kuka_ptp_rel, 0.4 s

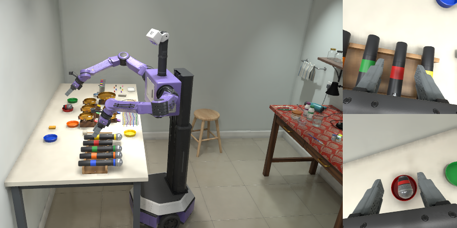R joints 123 56 42 87 59 50 46, 673 -434 152, 64 -21 -74, -31 -95 0, 66. L joints 114 66 60 121 52 66 34, 537 241 120, 50 -9 -86, -17 -99 0, 60. Torso joints 707. Base. Camera 678 2041 1025, -30 -87 -39, -95 31 6

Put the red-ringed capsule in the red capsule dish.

R: PTP_REL {A1 3.09, A2 0.84, A3 -0.07, A4 1.40, A5 0.56, A6 2.84, A7 -2.23}
L: PTP_REL {A1 1.02, A2 1.68, A3 0.23, A4 2.06, A5 -2.42, A6 -0.42, A7 1.65}
